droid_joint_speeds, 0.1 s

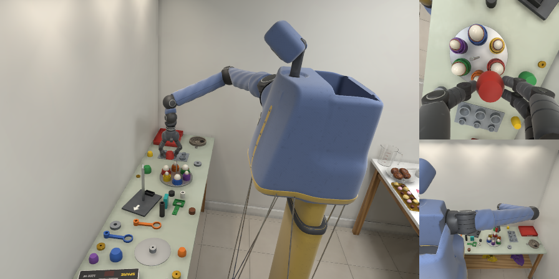R joints 64 73 -87 103 -71 -12 109, 602 -575 933, 0 0 -100, 99 14 0, 47, tips 0 -35 176, 15 35 178, -15 35 178. Torso joints 922. Base. Camera 407 1218 1979, -3 -89 -46, -100 -1 8

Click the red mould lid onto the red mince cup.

[-0.07, -0.19, -0.12, -0.17, 0.18, -0.07, 0.12, 0.79, 0.000, 0.000, 0.000, 0.000, 0.000, 0.000, 0.000, 0.000, 0.000, 0.009, 0.000, 0.000, 0.00]
